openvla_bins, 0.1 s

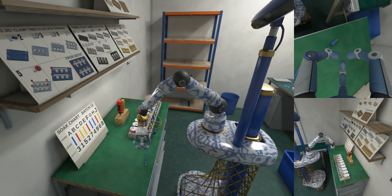R -31 333 1004, 0 100 -9, -87 -5 -49, 20, tips 0 -18 133, 16 9 132, -16 9 133. Base. Camera 837, 0 -90 -43

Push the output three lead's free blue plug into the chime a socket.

128 128 128 128 128 128 37 128 128 128 128 128 128 128 128 128 125 124 128
